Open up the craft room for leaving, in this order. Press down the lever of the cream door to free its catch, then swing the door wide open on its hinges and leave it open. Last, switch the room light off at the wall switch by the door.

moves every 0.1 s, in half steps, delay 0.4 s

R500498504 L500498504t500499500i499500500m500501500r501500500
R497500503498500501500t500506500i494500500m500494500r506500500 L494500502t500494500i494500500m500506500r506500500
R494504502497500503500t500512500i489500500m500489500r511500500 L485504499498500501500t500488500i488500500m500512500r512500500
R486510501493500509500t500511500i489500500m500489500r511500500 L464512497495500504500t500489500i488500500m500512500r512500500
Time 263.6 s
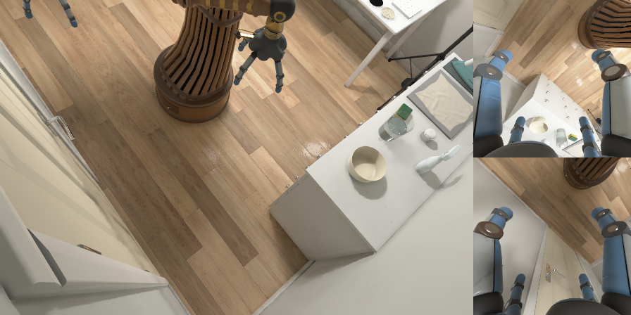C566 R371738489500600500564500423195t500390679i609500679m500609679r391500679e352680592 L559735439500600500436500577196t500610679i610500679m500390679r390500679e461679468

R477516501488500513500t500509500i489500500m500489500r511500500 L443522492494500507500t500491500i489500500m500511500r511500500
R468522500485500517500t500506500i489500500m500489500r511500500 L424528487492500507500t500494500i489500500m500511500r511500500
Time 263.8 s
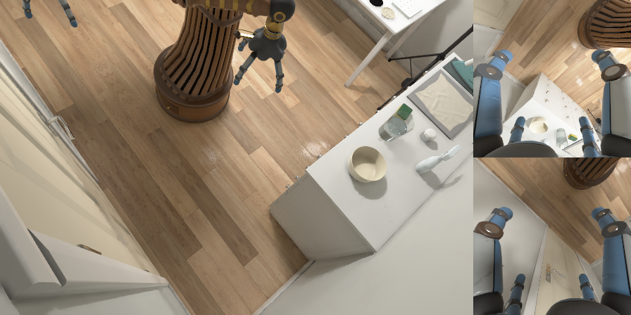C566 R370738489500600500564500423195t500391679i609500679m500609679r391500679e352680592 L558735439500600500437500577196t500609679i609500679m500391679r391500679e461679468

R461528498484500519500t500505500i489500500m500489500r511500500 L411532485490498508500t500495500i489500500m500511500r511500500e436514546
R461532498482500520500t500505500i489500500m500489500r511500500 L405536483490500508500t500495500i489500500m500511500r511500500e438514550
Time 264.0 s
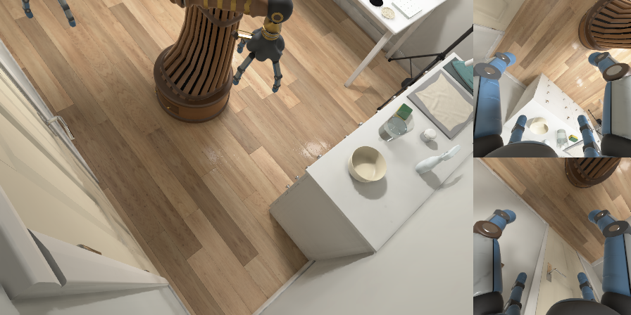C566 R369739489498600499564500423182t500399679i601500679m500601679r399500679e351681592 L556736438499600499437500577182t500601679i601500679m500399679r399500679e459679469

R461530498480500521500t500507500i489500500m500489500r511500500 L405536483491500510500t500493500i489500500m500511500r511500500e442520548
R462530496481500522500t500508500i489500500m500489500r511500500 L407536482489500511500t500492500i489500500m500511500r511500500e443516552
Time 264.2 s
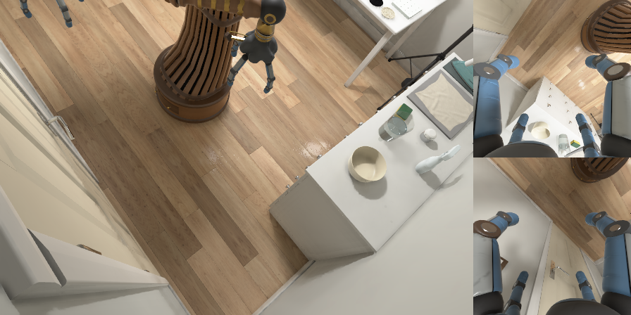C566 R366741488492599494563500423171t500404679i595500679m500595679r405500679e350681595 L548739436497600497437500577171t500595679i594500679m500406679r406500679e455680471

R462530496483500522500t500508500i489500500m500489500r511500500 L407538482489500511500t500491500i488500500m500512500r512500500
R463530497483500522500t500508500i489500500m500489500r511500500e488510520 L405536483491500510500t500491500i488500500m500512500r512500500
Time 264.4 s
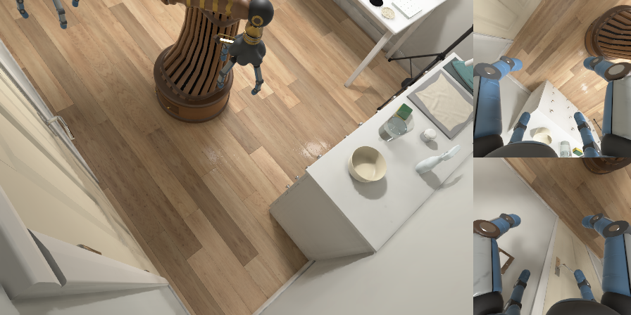C566 R361745487485598488564500423160t500408679i588500679m500588679r412500679e348682597 L538743434494600493436501577160t500592679i587500679m500413679r413500679e448682476

R460530496481500522500t500509500i489500500m500489500r511500500e488510520 L405536483491500510500t500491500i488500500m500512500r512500500
R460530496481500522500t500509500i488500500m500488500r512500500e488514520 L405536483489500511500t500491500i488500500m500512500r512500500
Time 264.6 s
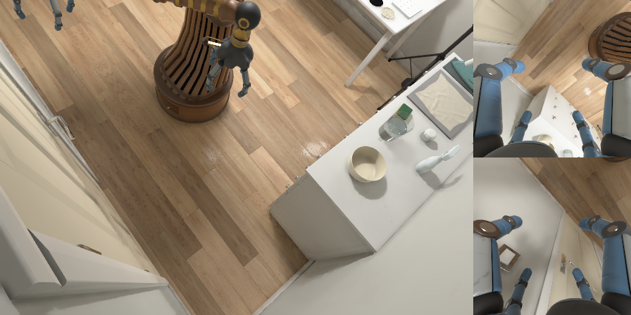C566 R356748487477595481563500423150t500412679i581500679m500581679r419500679e346682601 L527747432491599490436502577149t500588679i581500679m500419679r419500679e442684481

R459530499482500520500t500509500i488500500m500488500r512500500 L405536483488500509500t500491500i488500500m500512500r512500500
R460530496482500520500t500509500i488500500m500488500r512500500 L405536483488500509500t500490500i490500500m500510500r510500500
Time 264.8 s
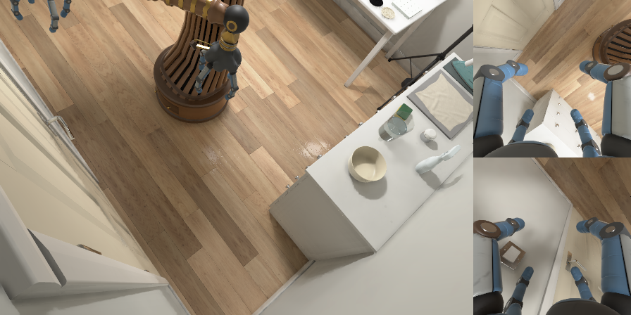C566 R352752485469592475564500423138t500417679i575500679m500575679r425500679e345684603 L516752429487598486436502576137t500582679i574500679m500426679r426500679e436685487

R460532496481500522500t500511500i494500500m500494500r506500500 L405536483489500511500t500488500i495500500m500505500r505500500e465514554
R460532496481500522500t500512500i495500500m500495500r505500500 L407536481489498511500t500488500i496500500m500504500r504500500e469514553
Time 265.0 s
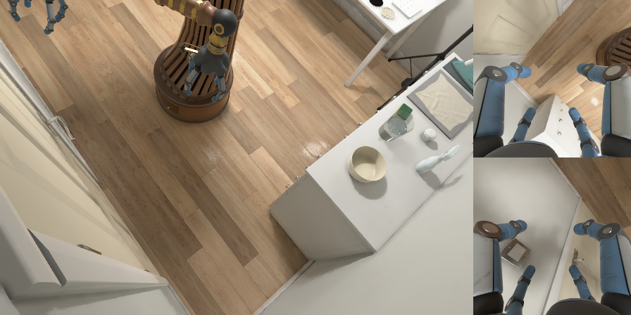C566 R347755484461587469564501423126t500423679i568500679m500568679r432500679e343684605 L506756427484597483435502576124t500577679i567500679m500433679r433500679e431687493

R460530496481500522500t500512500 L407536481489498511500t500499499e471518552
R464528497483500522500t500503499i492500498m500492498r508500498 L407538482488500509500t500494498i487500497m500513497r513500497e473522551
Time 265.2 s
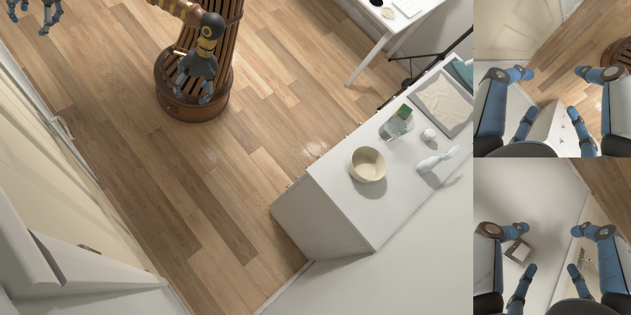C566 R342758483455581463564500423113t500428679i561500679m500561679r439500679e342686608 L495760424481596479435503576111t500571679i560500679m500440679r440500679e426690499

R469526497484500519500t500510497i482500495m500482495r518500495 L407538481488500509500t500496500i499500500m500501500r501500500e476526548
R476520499488500513500t500504499i497500499m500497499r503500499 L405538481489500511500t500496500i502500500m500498500r498500500e479526545
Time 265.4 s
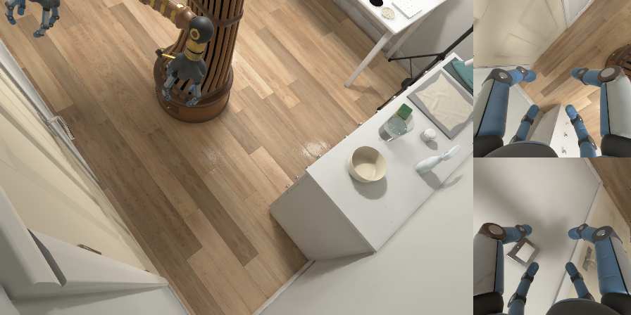C566 R337762482449575458564500423102t500435679i557500679m500557679r443500679e341689609 L484765422477594476435504576101t500563679i557500679m500443679r443500679e423691505

R483514500493500509500t500502500i506500501m500506501r494500501 L405538481489500511500t500501501i505500501m500495501r495500501e481526544
R492504501496500506500 L407536481488500509500t500498500i503500500m500497500r497500500e482526543
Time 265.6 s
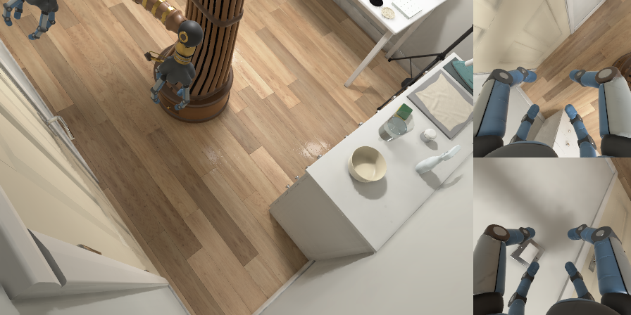C566 R332765481443567453564500423093t500442679i555500679m500555679r445500679e340692610 L473769419474592472434504575097t500561679i555500679m500445679r445500679e419693511

Rt500498501e501506497 L408536480488500509500e487528537
L407538481489500511500e487530533
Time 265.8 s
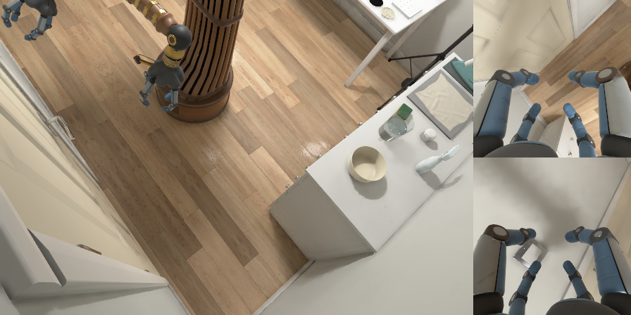C566 R329768481439561450564500423079t500446678i545500676m500545676r455500676e339695611 L462773417471590469434505575087t500557678i550500678m500450678r450500678e417696516

Re502500495 L407538481489500511500e491530531
L408536478487500510500e492530529
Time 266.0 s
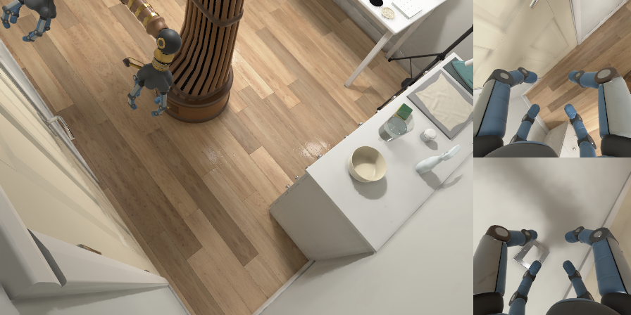C566 R327769480437558448564500423084t500446678i551500678m500551678r449500678e339697611 L451778415468588466433505574092t500557679i554500679m500446679r446500679e415698521

L406538479487500510500e494532524
L406538479488498509500
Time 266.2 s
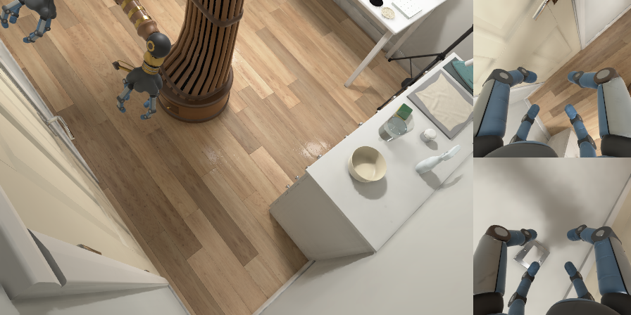C566 R327769481437558448564500423089t500445679i554500678m500554678r446500678e339698612 L441782412465586462433505574090t500555679i554500679m500445679r446500679e413701525

L407538481488498509500
L407536481489500511500
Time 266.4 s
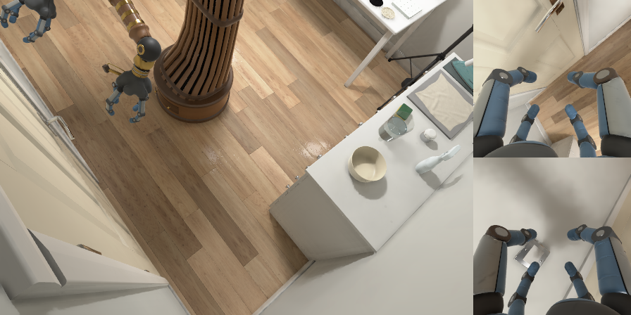C566 R327769481437558448564500423090t500445679i554500678m500554678r446500678e339697611 L430786410462583459433505574090t500555679i555500679m500445679r445500679e412703529

L408538480489500511500e502538506
L413536480488500509500e504534499
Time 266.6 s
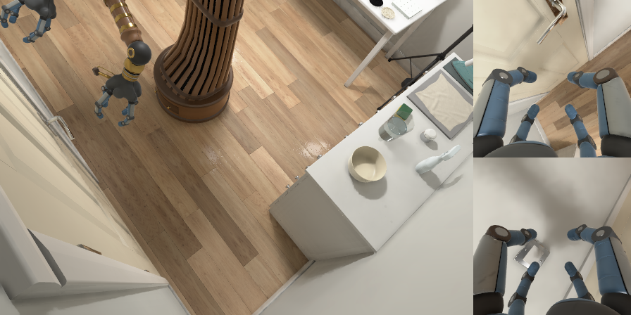C566 R327769481437558448564500423090t500445679i554500678m500554678r446500678e339697611 L419791407459580456432506573090t500555679i555500679m500445679r445500679e411706532

L423530483490500508500
L442520488492500507500
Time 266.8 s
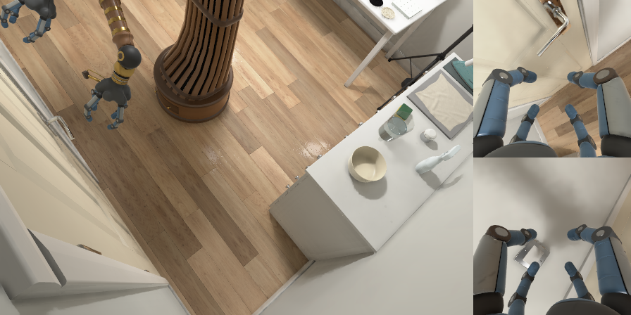C566 R327769480437558448564500423090t500445679i554500678m500554678r446500678e339697611 L408795405457577453432507573090t500555679i555500679m500445679r445500679e411710534

L465514492493500505500
L483506496
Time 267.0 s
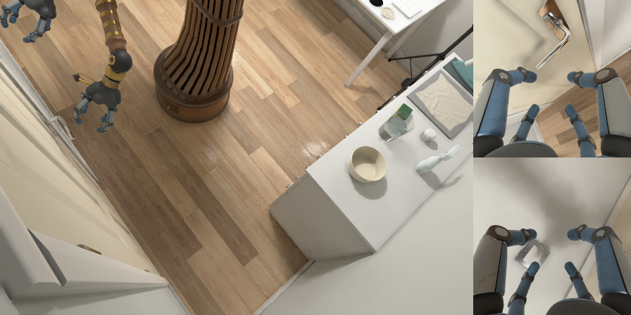C566 R327769481437558448564500423090t500445679i554500678m500554678r446500678e339697611 L398800402454574450431507572090t500555679i555500679m500445679r445500679e411714535

hold
hold
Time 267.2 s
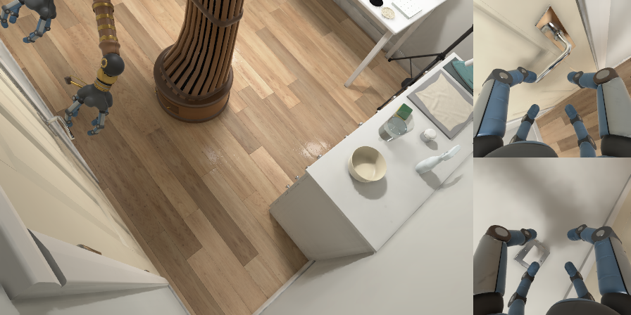C566 R327769480437558448564500423090t500445679i554500678m500554678r446500678e339697611 L389803401453571448431507572090t500555679i555500679m500445679r445500679e411717535

hold
hold
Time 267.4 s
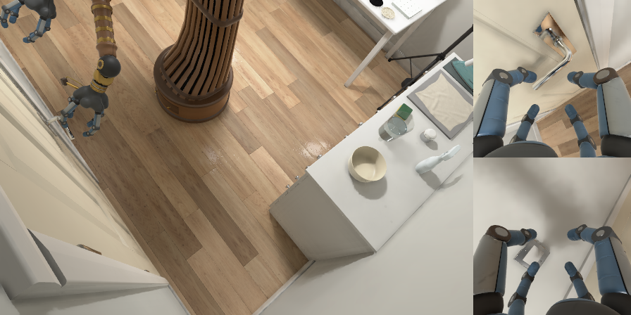C566 R327769481437558448564500423090t500445679i554500678m500554678r446500678e339697611 L386804400452570447431507572090t500555679i555500679m500445679r445500679e411720536

hold
L503496501
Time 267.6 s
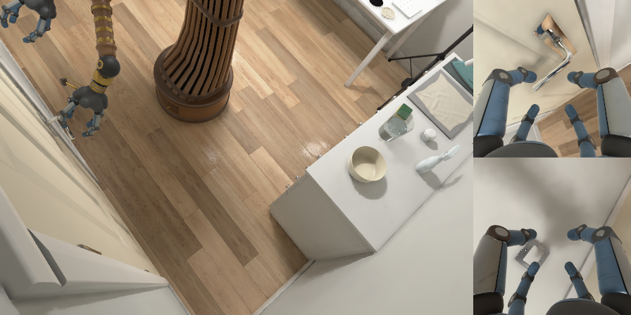C566 R327769481437558448564500423090t500445679i554500678m500554678r446500678e339697611 L386804400452569446431507572090t500555679i555500679m500445679r445500679e411720536

hold
R503496503
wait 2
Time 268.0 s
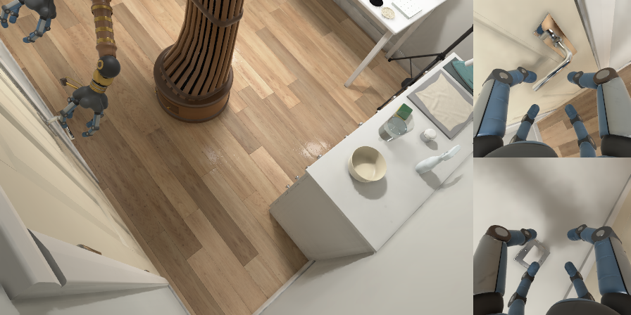C566 R327769481437558448564500423090t500445679i554500678m500554678r446500678e339697611 L386804400452569446431507572090t500555679i555500679m500445679r445500679e411720536

L499504496
L490514491
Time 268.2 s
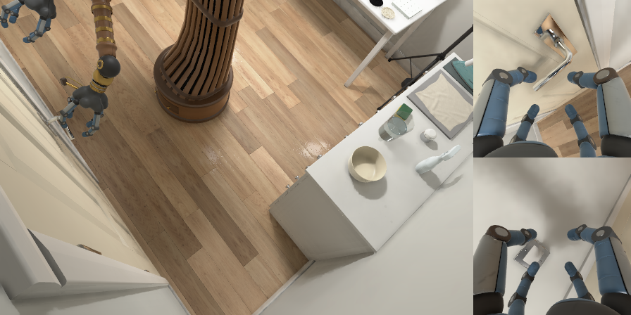C566 R327769481437558448564500423090t500445679i554500678m500554678r446500678e339697611 L386804400452569446431507572090t500555679i555500679m500445679r445500679e411720536

L481528484
L476538477
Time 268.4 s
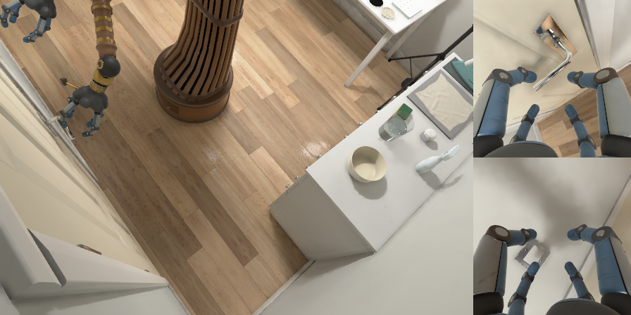C566 R327769481437558448564500423090t500445679i554500678m500554678r446500678e339697612 L386804400452569446431507572090t500555679i555500679m500445679r445500679e411720536

L477550479e517534466
L481558484e519536465
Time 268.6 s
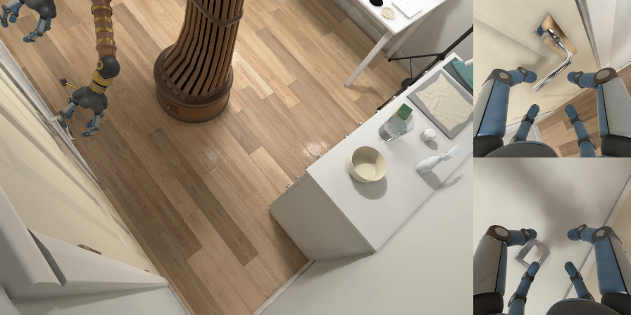C566 R327769481437558448564500423090t500445679i554500678m500554678r446500678e339697612 L385805399452569446431507572090t500555679i555500679m500445679r445500679e412720535

R503498501 L487558490501500502500e519536471
L493556498501500504500e518538474
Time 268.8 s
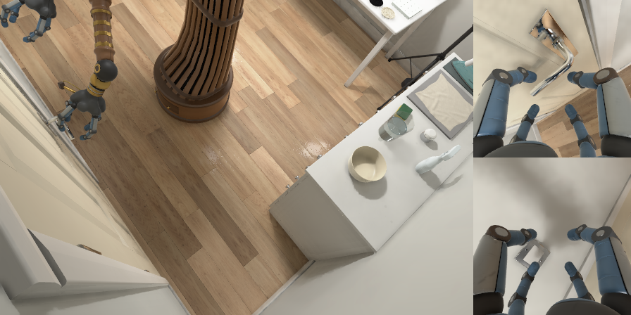C566 R327769481437558448564500423090t500445679i554500678m500554678r446500678e339697612 L382809397452569447431508572090t500555679i555500679m500445679r445500679e412722533

L495548504504500505500
L494538507507500506500
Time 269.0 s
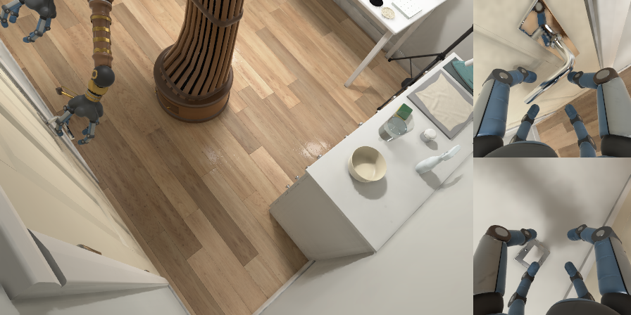C566 R327769481437558448564500423090t500445679i554500678m500554678r446500678e339697612 L379815394452570447431507572090t500555679i555500679m500445679r445500679e414726530

L495530508510500509500
L494528513511500511500
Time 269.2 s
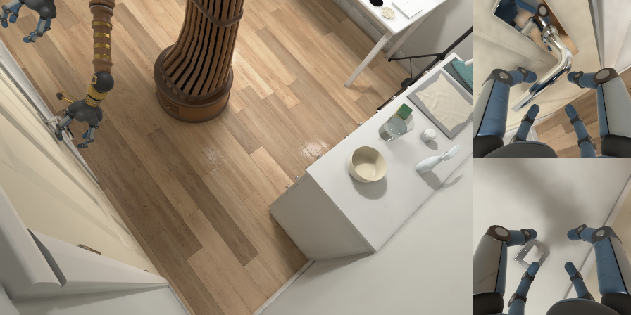C566 R327769481437558448564500423090t500445679i554500678m500554678r446500678e339697612 L378822393452570447431507572090t500555679i555500679m500445679r445500679e416729527

L491526516513500510500
L489526517513500510500
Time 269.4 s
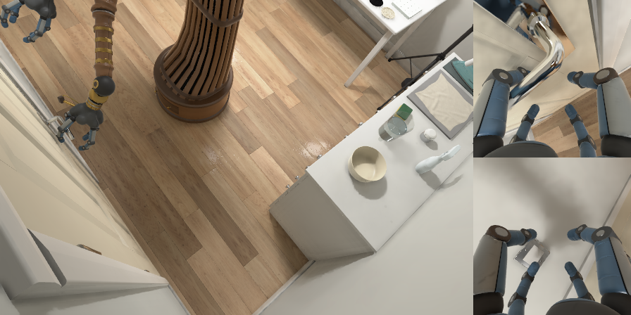C566 R327769481437558448564500423090t500445679i554500678m500554678r446500678e339697612 L377827394450570449431504572090t500555679i555500679m500445679r445500679e417733525

L486522520510502509500i498501500
L487522522510502509500
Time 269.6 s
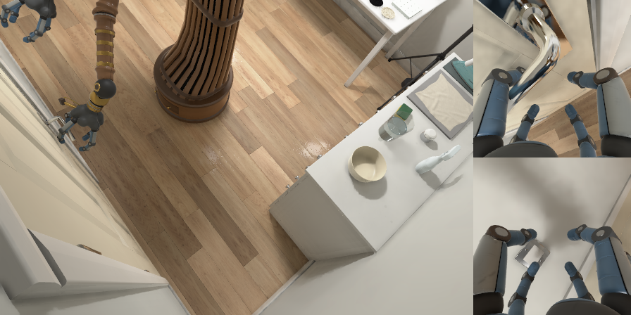C566 R327769481437558448564500423090t500445679i554500678m500554678r446500678e339697612 L376830395448570451431498572090t500555679i556500679m500445679r445500679e418734523

L494518524509502507500i497502500
L503512525506504504500
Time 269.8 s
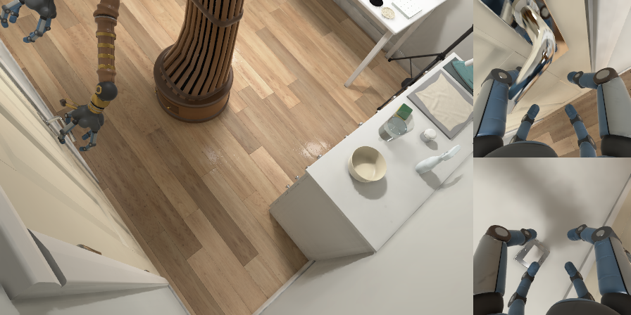C566 R327769481437558448564500423090t500445679i554500678m500554678r446500678e339697612 L375833396445570455430492571090t500555679i556499679m500445679r445500679e419734522

L521506526503506501500i496503500e502504499
L538502530497508499500e497506510
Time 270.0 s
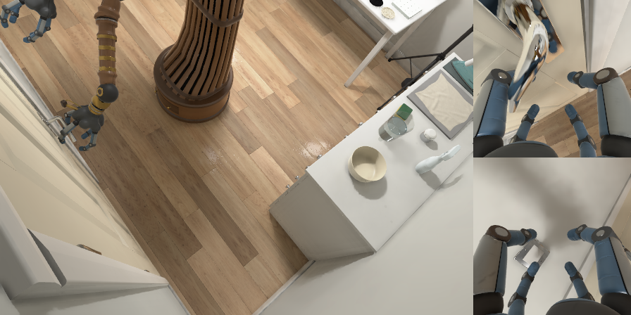C566 R327769481437558448564500423090t500445679i554500678m500554678r446500678e339697611 L373835398442570458431486571090t500555679i556499679m500445679r445500679e420735520

L557496531492510497500i495503500e495512521
L574490529489512494500i495503500e496516527
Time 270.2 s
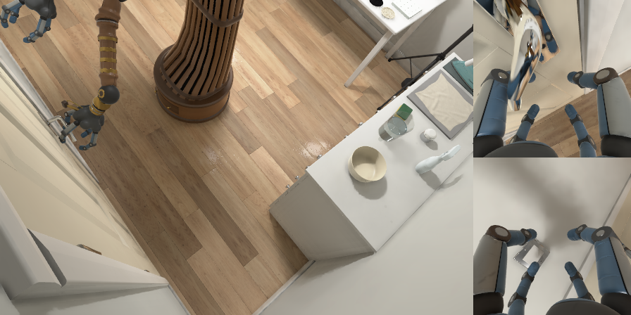C566 R327769480437558448564500423090t500445679i554500678m500554678r446500678e339697611 L373837400440570461432481571090t500555679i556499679m500445679r445500679e420736519

L586482527485512489500i495502501e494518534
L595478523479510485500e494522539
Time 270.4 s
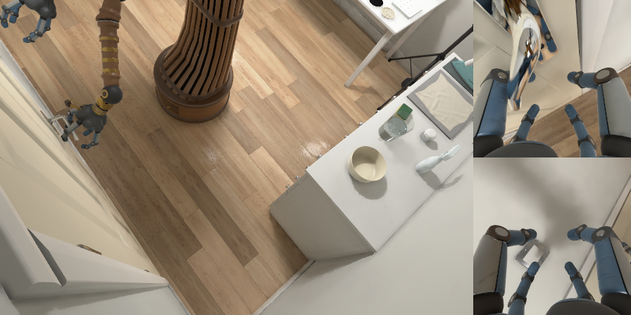C566 R327769481437558448564500423090t500445679i554500678m500554678r446500678e339697612 L376837402439570463434480572090t500555679i557499679m500445679r445500679e420735519

L600476521476506483500e494526545
L602476520476504483500e497532548
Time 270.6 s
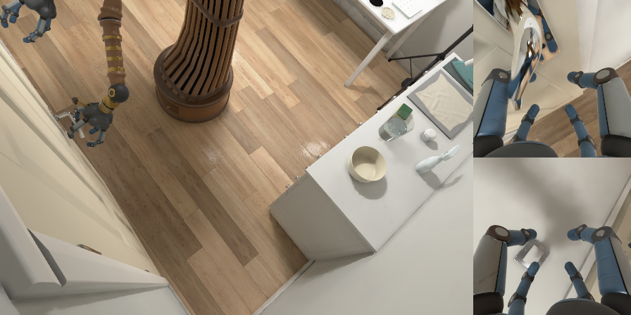C566 R327769481437558448564500423090t500445679i554500678m500554678r446500678e339697612 L383836405438570464436483575090t500555679i555500679m500445679r445500679e419735522

R501498502 L605480521474502482500e501538551
L606482519474498482500i499501499
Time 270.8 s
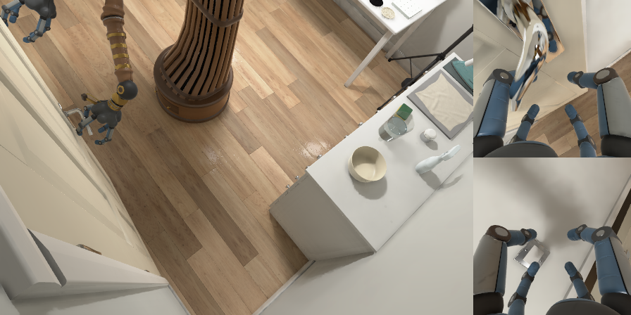C566 R327769481437558448564500423090t500445679i554500678m500554678r446500678e339697612 L392834408440571462439490579090t500555679i554501679m500445679r445500679e418737525

L607484521475496484500i500500499
L607484521477498485500e513548544
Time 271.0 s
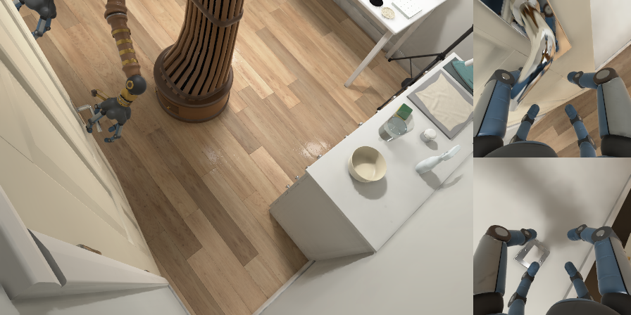C566 R327769481437558448564500423090t500445679i554500678m500554678r446500678e339697612 L403831410444571458440501580090t500555679i553501680m500445679r445500679e417739531

L607484521479500485500e517546532
L608484518478500483500i501500500e520550531
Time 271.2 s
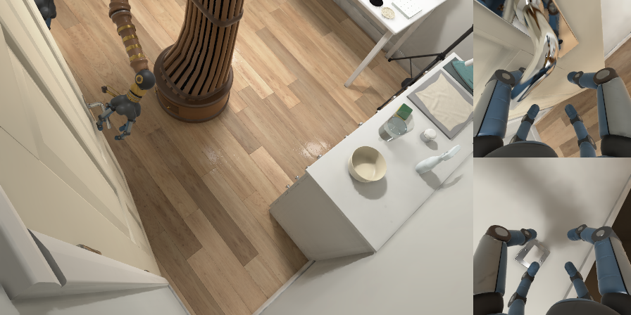C566 R327769481437558448564500423090t500445679i554500678m500554678r446500678e339697612 L415829412448570451441512580090t500555679i553501680m500445679r445500679e417742536

L609484516478498483500
R503498501 L608482514478498483500
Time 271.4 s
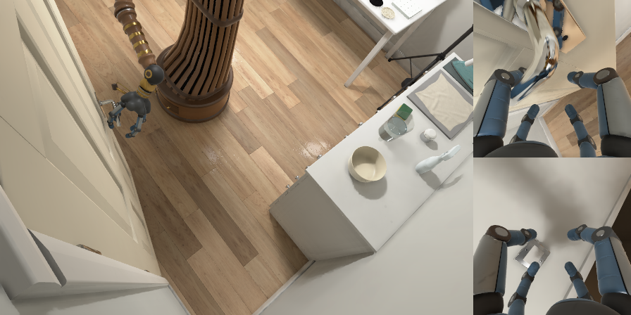C566 R327769481437558448564500423090t500445679i554500678m500554678r446500678e339697612 L427828414453569445441522578090t500555679i553501679m500445679r445500679e418747542

L609482509476500483500i500499500
L610484507477500485500e541564516
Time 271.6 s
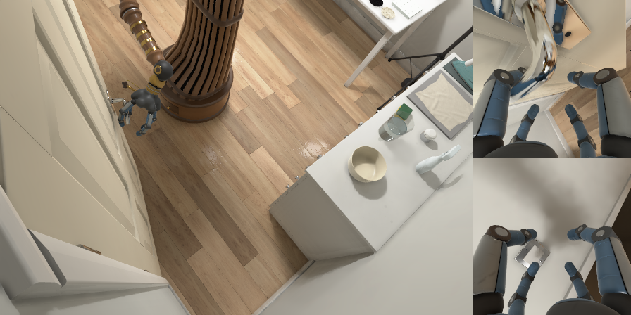C566 R327769481437558448564500423090t500445679i554500678m500554678r446500678e339697611 L438826415457567440443531576090t500555679i553501679m500445679r445500679e420752546

L611486504477500485500e545562506
L611486500476502488500e554568501
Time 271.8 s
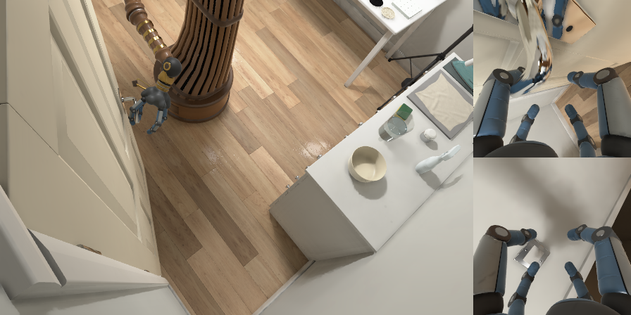C566 R327769481437558448564500423090t500445679i554500678m500554678r446500678e339697611 L450824417462565434445541573090t500555679i555501679m500445679r445500679e422758549

L610488496479504489500e562570489
L610490491479506491500i498500500e567570480
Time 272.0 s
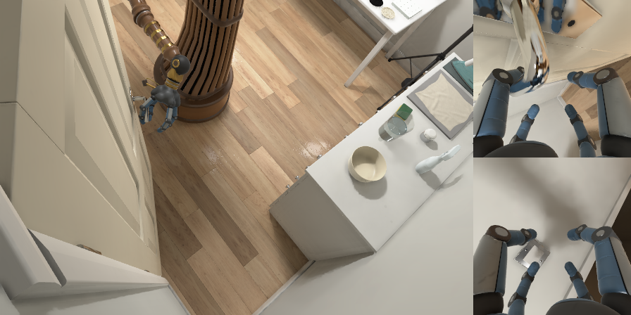C566 R327769481437558448564500423090t500445679i554500678m500554678r446500678e339697611 L462822417466562429448550569090t500555679i555500679m500445679r445500679e426765552

L611494487482508492500
L609494481483510494500i498499500
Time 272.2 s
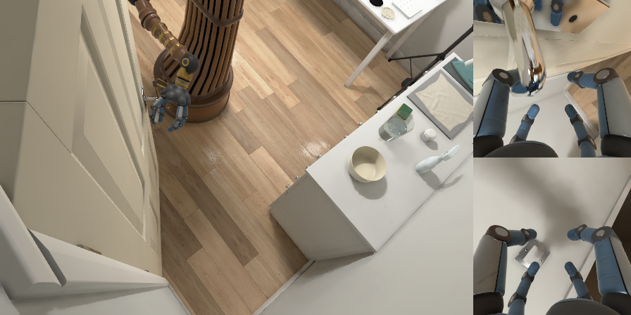C566 R327769481437558448564500423090t500445679i554500678m500554678r446500678e339697611 L474820417469557424451559564090t500555679i555500679m500445679r445500679e431771553

L609494477486512497500
L606496474490514497500
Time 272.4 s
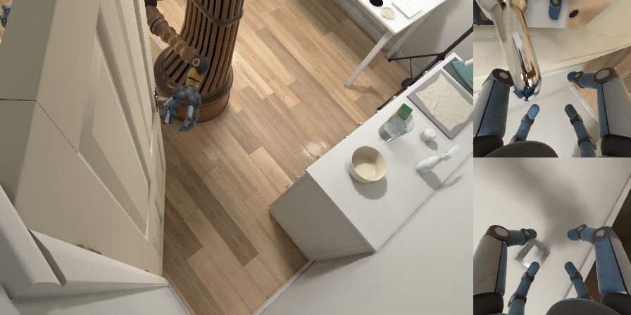C566 R327769481437558448564500423090t500445679i554500678m500554678r446500678e339697611 L485819416470553421455565561090t500555679i555500679m500445679r445500679e438779552

L596498476496514500500
L583498476498514501500e605542455
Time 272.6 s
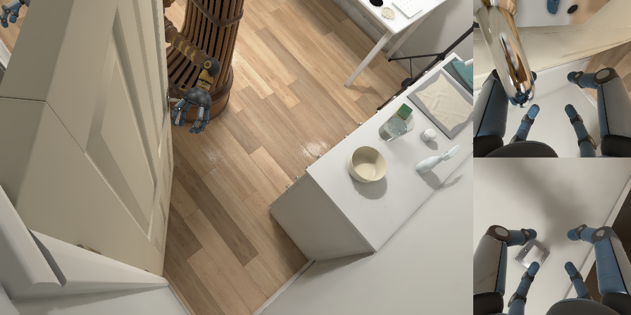C566 R327769481437558448564500423090t500445679i554500678m500554678r446500678e339697611 L497818414469549418459570558090t500555679i555501679m500445679r445500679e446787548

L571498479498514501500
L554498483498510501500i501500500
